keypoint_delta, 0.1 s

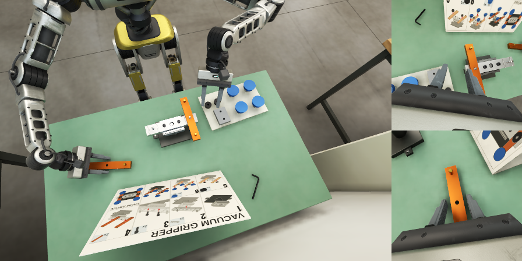R -339 740 102, 59 81 2, 4 -1 -100, 46. L 75 576 305, -6 82 -57, -100 0 9, 43. Base. Camera 762, 3 94 33, 100 -4 0

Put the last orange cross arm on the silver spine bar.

R500500500501500474499500526 L500500500 B500500500
